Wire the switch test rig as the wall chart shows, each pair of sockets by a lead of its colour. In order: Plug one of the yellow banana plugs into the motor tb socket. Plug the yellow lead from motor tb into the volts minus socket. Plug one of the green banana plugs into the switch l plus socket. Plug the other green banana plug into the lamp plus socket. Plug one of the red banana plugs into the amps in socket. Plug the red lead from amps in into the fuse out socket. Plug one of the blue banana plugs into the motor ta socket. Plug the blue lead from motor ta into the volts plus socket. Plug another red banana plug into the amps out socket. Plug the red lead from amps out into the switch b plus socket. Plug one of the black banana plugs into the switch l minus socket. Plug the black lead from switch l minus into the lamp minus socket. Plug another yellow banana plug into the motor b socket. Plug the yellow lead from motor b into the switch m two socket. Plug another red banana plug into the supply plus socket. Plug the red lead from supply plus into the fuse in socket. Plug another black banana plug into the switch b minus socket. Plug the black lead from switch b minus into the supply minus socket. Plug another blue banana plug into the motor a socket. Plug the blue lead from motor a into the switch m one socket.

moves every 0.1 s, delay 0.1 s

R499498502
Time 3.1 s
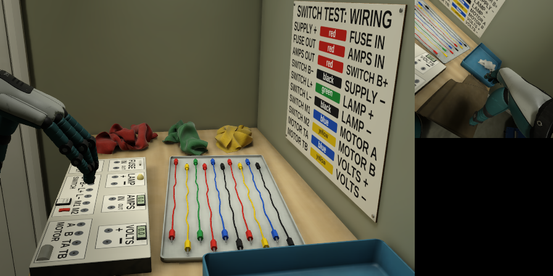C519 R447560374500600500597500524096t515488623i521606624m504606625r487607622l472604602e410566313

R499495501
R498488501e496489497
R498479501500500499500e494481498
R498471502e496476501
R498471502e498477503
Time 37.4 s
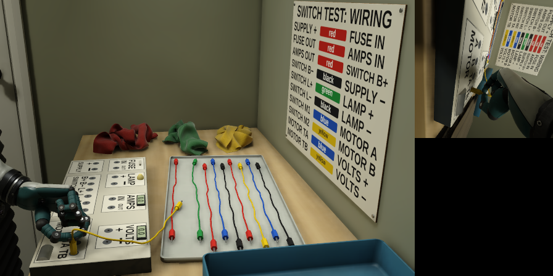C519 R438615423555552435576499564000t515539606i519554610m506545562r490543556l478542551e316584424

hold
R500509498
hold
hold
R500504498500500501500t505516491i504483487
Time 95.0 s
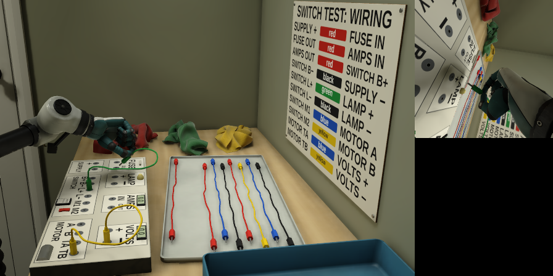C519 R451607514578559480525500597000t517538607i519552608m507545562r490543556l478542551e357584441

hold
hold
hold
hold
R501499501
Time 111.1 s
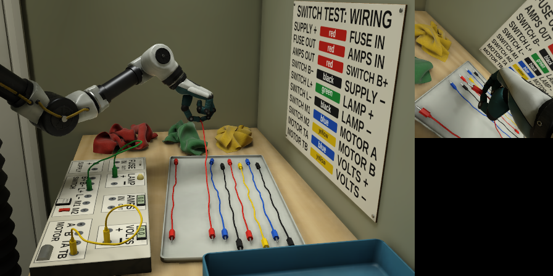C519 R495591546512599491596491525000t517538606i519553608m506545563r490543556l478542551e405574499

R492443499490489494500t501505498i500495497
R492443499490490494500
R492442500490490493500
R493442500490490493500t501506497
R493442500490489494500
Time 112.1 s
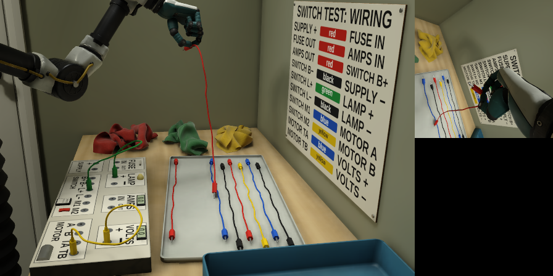C519 R490538542540586469578486561000t517538606i520553608m506545563r490543556l478542551e408556512

R493497462495495497500
R493505456496495497500
R492508452496496497500
R492508452495496497500i501494497
R492509452495496498500
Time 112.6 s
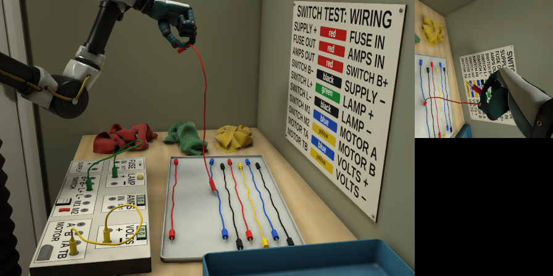C519 R487538521548581466571487570000t517538606i520553608m506545563r490543556l478542551e410564504

R492509452495496498500t501507496i501493496
R492509452496496498500t501507497i500494496
R492510453496496498500t501506497i500495497
R493510452496496497500
R496515456495495497500
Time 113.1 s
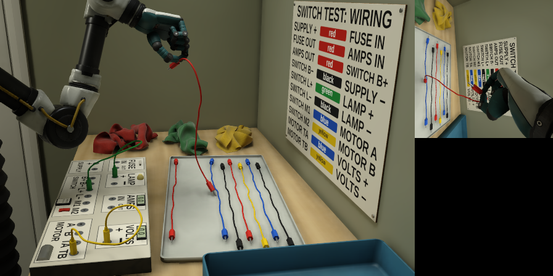C519 R484543497554576464565490576000t517538606i519553608m506545563r490543556l478542551e416577481

R499521462495495497500
R503529472495495497500
R507535481495495497500i501494496
R508533489496496498500i500494497
R506524494498497499500
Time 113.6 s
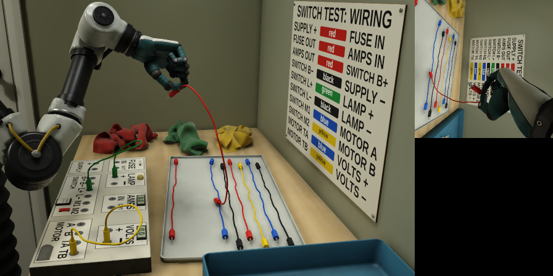C519 R487557481561570462558494581000t518538606i520553608m506545563r490543556l478542551e417580435

R503513498499498499500
hold
hold
hold
R499498501
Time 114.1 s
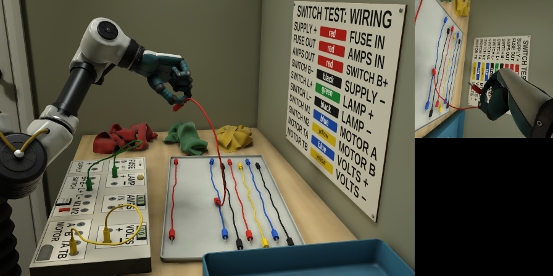C519 R488563479563568463556494583000t517538606i519552608m506545563r490543556l478542551e415577423

hold
hold
hold
B497504500
B491512500
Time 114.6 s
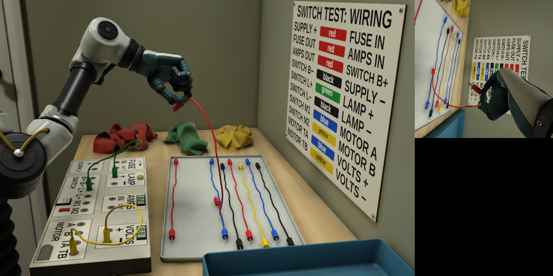C519 R488563479563568463556494583000t517538606i519552608m506545563r490543556l478542551e415577423

B484522500
B477532501
B472539501
B470541500
B471540500
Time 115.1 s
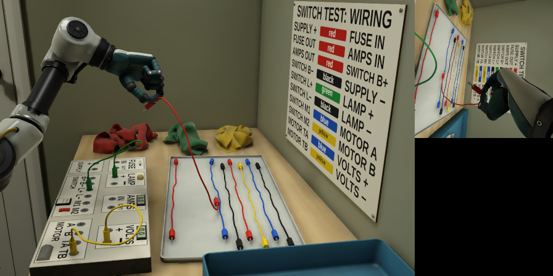C519 R469562483563568463556494583000t518538607i519552608m506545563r490543556l478542551e399578426

B474536501
B478530500
B485520500
B493509500
hold
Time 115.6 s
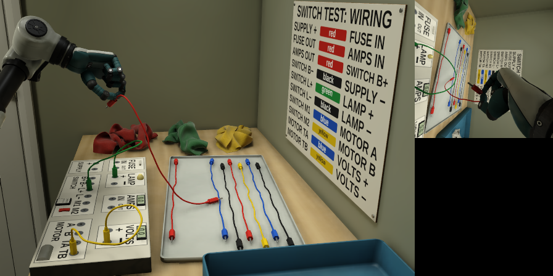C519 R449562486563568463556494583000t518538607i519552608m506545563r490543556l478542551e378577429

hold
hold
hold
hold
hold
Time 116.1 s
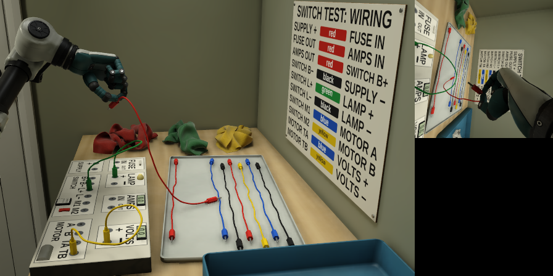C519 R450563486563568463556494583000t518537607i519552608m506545563r490543556l478542551e377577429

hold
hold
hold
hold
hold
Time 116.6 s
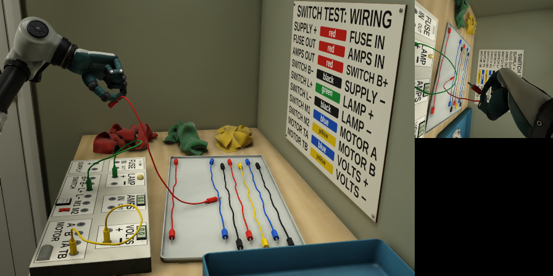C519 R450563486563568463556494583000t518537607i519552608m506545563r490543556l478542551e377577429

hold
R502508498499499499500
R506521495498497498500
R510536490496496497500
R513545487495495497500t501507496
R514551486495494497500
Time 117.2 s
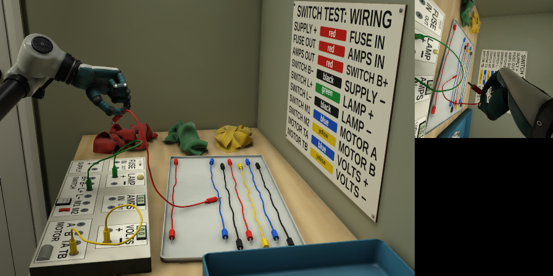C519 R454575483567565463552496586000t518537607i519552608m506545563r490543556l478542551e373573417

R513551487495494496500
R508548490496495496500t501509496i502493496
R503546494497496497500t501507496i502494496
R496543498t501507497
R492538501499499500500i499494496
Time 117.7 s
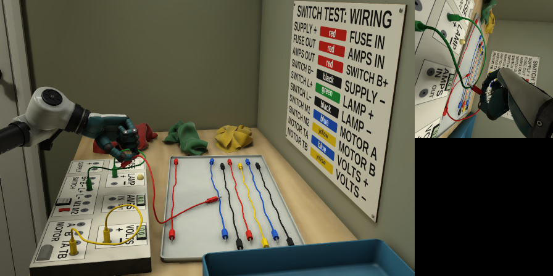C519 R458598478572559464545499589000t518538607i522552608m506545563r490543556l478542551e364577414

R491528502
R494517502
R497507501
R499502501
hold
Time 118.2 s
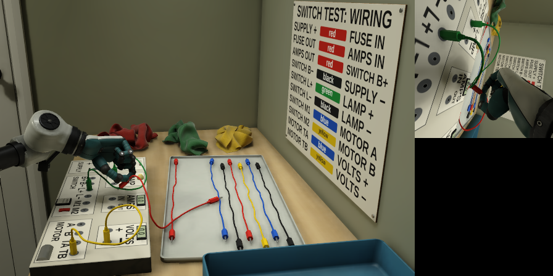C519 R456608478572559464545500589000t517538607i519552608m506545563r490543556l478542551e355584418

hold
hold
hold
hold
R500498501
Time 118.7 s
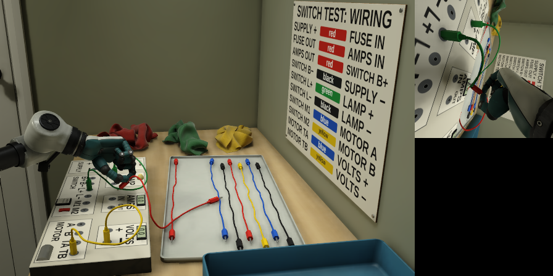C519 R456609478572559464545500589000t517538607i519552608m506545563r490543556l478542551e355584418

hold
R500498501
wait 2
R497498503499500498500
R495497505499500497500
R492496508498500495500
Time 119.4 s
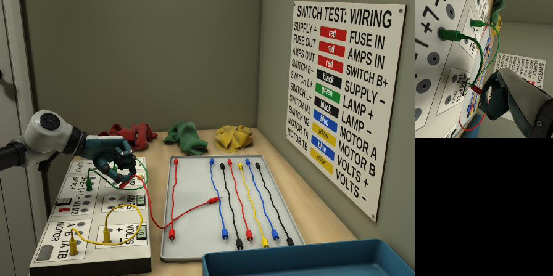C519 R456608478573558464545500589000t517538607i519552608m506545563r490543556l478542551e355585419

R490495509497500494500
R490496508497500495500
R493497506498500496500
hold
hold
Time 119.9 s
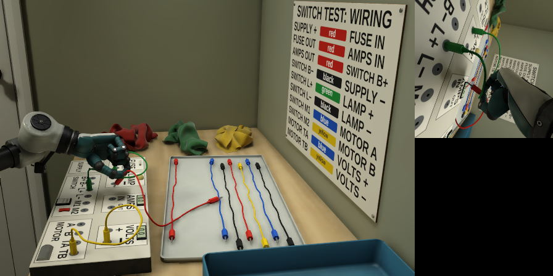C519 R452607482577551462545500589000t517538607i519552608m506545563r490543556l478542551e349590424

hold
R499498501
R499499501
R499504498499500498500
R499510494497499497500
R498513493497500496500
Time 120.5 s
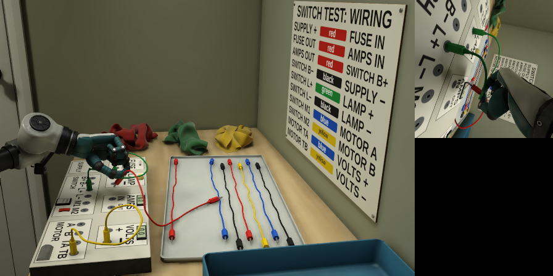C519 R452607482578550461545500589000t517538607i519552608m506545563r490543556l478542551e348590424

R499510495
R499508497
R500505499
R499504501
R499503502
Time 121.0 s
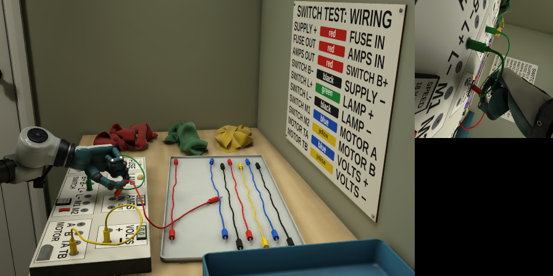C519 R452613479579546460545500589000t518538607i519552608m506545563r490543556l478542551e345590423

R498501501
R498499501
R496497502
R494496504500499501500
R493496504501499502500
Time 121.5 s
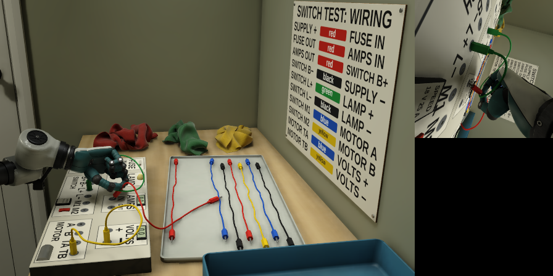C519 R451614479579546460545500589000t517538607i519552608m506545563r490543556l478542551e344591424

R492497504501500503500
R492497504t501508496
R492498504501500502500t501509495i501492495
R493498504501500502500t502510494i502490494
R493499504501500503500t503511494i503489493
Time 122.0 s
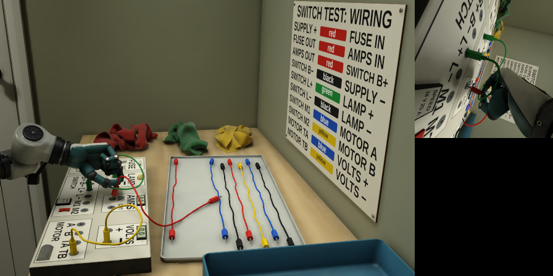C519 R447612481578549461544501590000t516538607i519553609m506545563r490543556l478542551e343591424

R493500504501500503500t503512493i503488492
R493501503501500502500t503511494i503489493
R495501502501500502500t503512493i503488492
Rt503513492i503487491
hold
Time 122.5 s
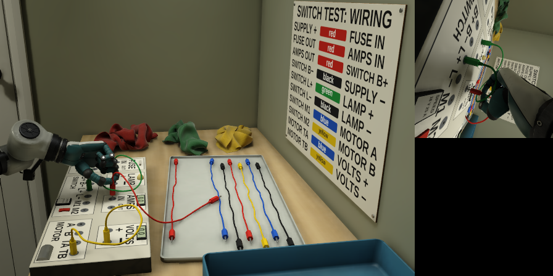C519 R444612482576553463544500590000t516538607i519553609m506545563r490543556l478542551e341592425

hold
R500503499t503516490i503485489
R499506499t504517489i504484488
R499509498
R499509498
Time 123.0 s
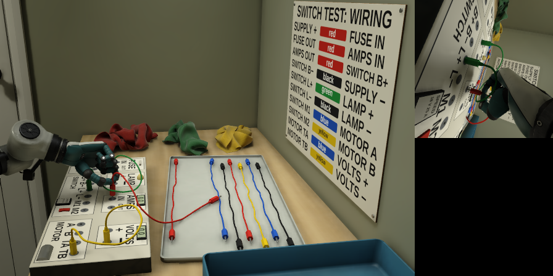C519 R444613482576553463544500590000t516538607i519553609m506545563r490543556l478542551e341592425

R499510497
R500512497
R500512497
R500512497499501501500
hold
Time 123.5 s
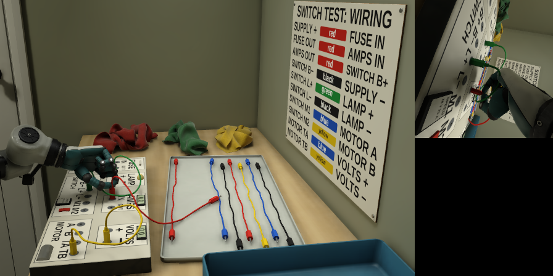C519 R444615482576553463544499590000t515538607i519554609m506545563r490543556l478542551e340592424

hold
hold
R501503499499500501500t504514491i503485489m500500501r500500501
R500499500499500500500t503506496i501495494m500501503r500499502l500499501
R500497500t502495500i499507498m500497507r500498505l501498504
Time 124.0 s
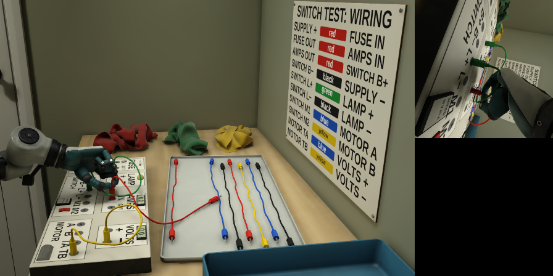C519 R444615482576553463544499590000t515538606i519554609m506545563r490543556l478542551e340592424

R499496501t502491500i499511499m500498509r500498508l501498505
R493493505t502489501i499512500m500499507
R486489508t500494501i499506501m500501504r500499505
R481481510r500500502l500500502
R479473511i500499500m500500501
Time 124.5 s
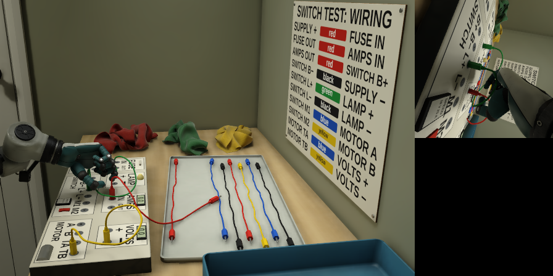C519 R441613483577552463544500590011t518529607i517566608m506544573r490540565l479540557e338593426

R482464509l500500502
R488457506501501500500
R496458502503504501500
R502464498505507502500
R509474493508511503500l501499501
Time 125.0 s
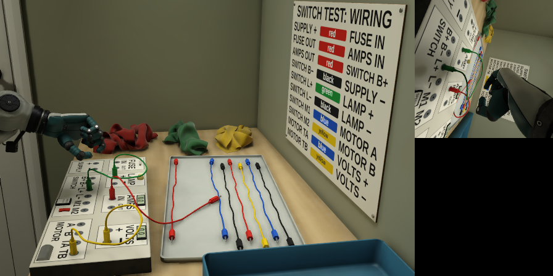C519 R435593486574555461548497588011t517529607i518565608m506543574r490540566l478540559e339595430

R513481490510513503500
R515484489511515504500
R515486489511515504500
R515485489511516504500
R515486489511515503500
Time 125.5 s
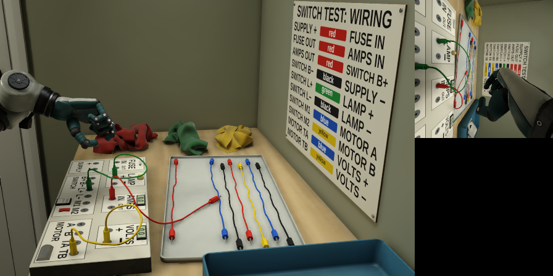C519 R441587480561566457566487574011t517529607i518565608m506543574r490540566l479539560e351591427

R515485488511515503500
R515485488511515504500
R514486489511515504500
R513487490510513503500
R509490493507510502500
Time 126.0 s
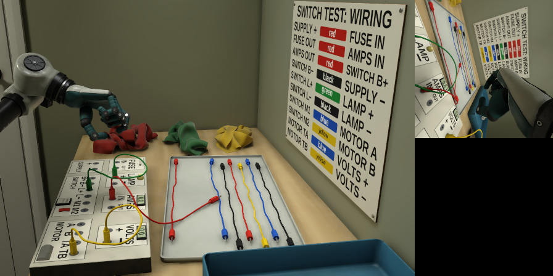C519 R448581474545578457584479551011t517529607i518565608m506543574r490540566l479539560e365582423

R505493496505507501500
R502496499
hold
hold
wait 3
R498499502
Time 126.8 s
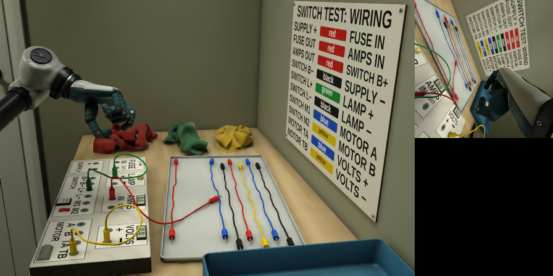C519 R451579472541581458588478542011t517529607i518565608m506543574r490540566l479539560e370577421

hold
hold
hold
B503500500
B510502500
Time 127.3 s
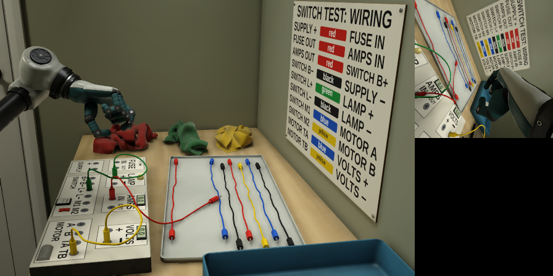C519 R450579472541581459588478542011t517529607i518565608m506543574r490540566l479539560e370578422

B521504500
B531505500
B538506500
B542506500
B545507500
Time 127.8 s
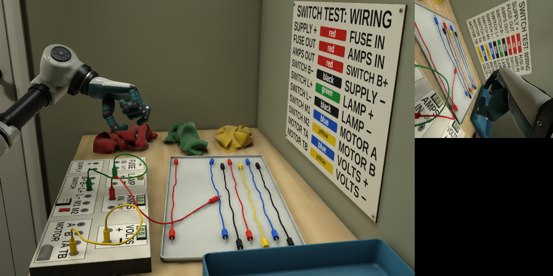C519 R459579484541581459588478543011t517529607i518565608m506543574r490540566l479539560e378579432

B543507500
B538506500
B530504500
B520503500
B510502501
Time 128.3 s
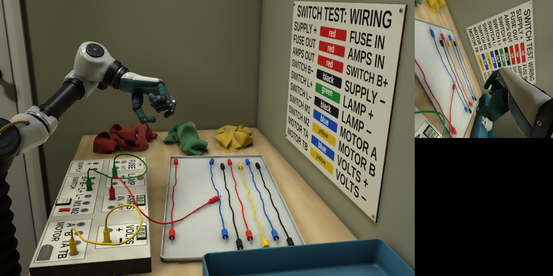C519 R472579501540581458588478543011t517529607i518565608m506543574r490540566l479539560e391578448

hold
hold
hold
hold
hold
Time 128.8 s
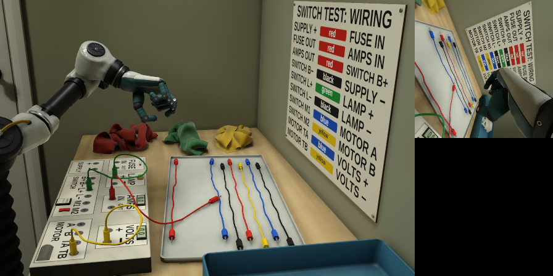C519 R472579501541581459588478543011t517529607i518565608m506543574r490540566l479539560e392578450

hold
hold
hold
R501500498502503501500
R505503496504506501500
R510505493507510502500
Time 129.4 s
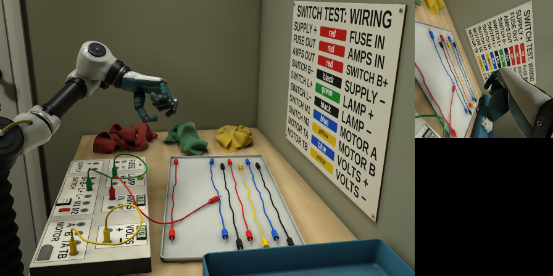C519 R473579501540582459588478541011t517529607i518565608m506543574r490540566l479539560e393578450

R513508490510513503500
R514508488511515504500
R514509488511515504500
R514509488512515504500
R513509488512515503500
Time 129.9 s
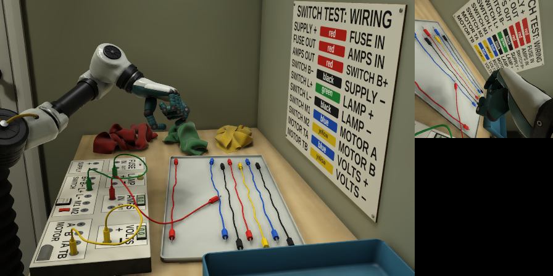C519 R479584496526590465596479517011t517529607i518565608m506543574r490540566l479539560e397573448

R513508488511515503500
R514509489511515503500
R515510489511515504500
R515513490511515504500
R515520493511514503500
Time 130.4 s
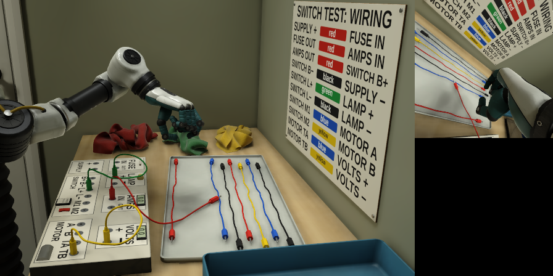C519 R486590491513597479598484488011t517529607i518565608m506543574r490540566l479539560e401568447

R516528496511513502500
R517537499511512502500
R518543501511512501500
R517545503510511501500
R516542503509510501500
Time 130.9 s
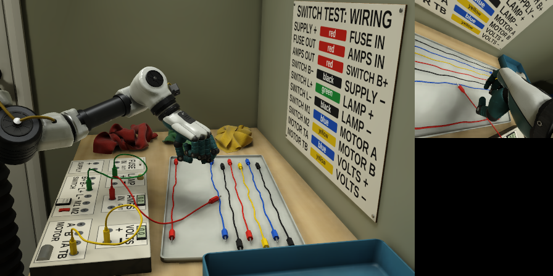C519 R494606489505600497593494464011t517529607i518565608m506543574r490540566l479539560e401574457

R512532503507508500500
R508521502505505499500
R503509501502503499500
hold
hold
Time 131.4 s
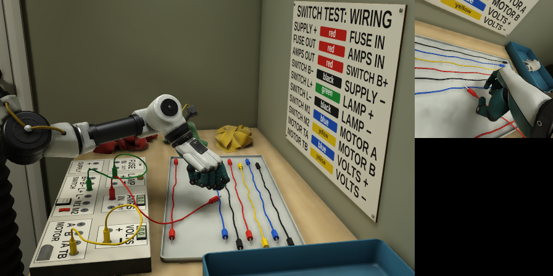C519 R500621491504600507588500452011t517529607i518565608m506543574r490540566l479539560e401579467

hold
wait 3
R499497499
hold
R499497499
hold
